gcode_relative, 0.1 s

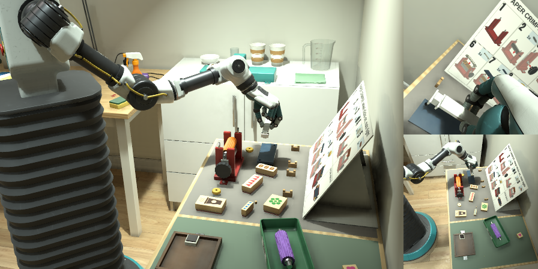R 643 -279 126, 1 0 -100, 78 -62 1, 15, tips 15 32 124, 24 62 125, 6 62 125, -10 42 56, -22 41 51. Base. Camera -117 -1439 728, 37 83 -42, 90 -43 -4

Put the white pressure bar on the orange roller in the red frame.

G91 G1 X-17.2 Y-0.8 Z10.4 A0.0 B0.0 C0.0 S0.7
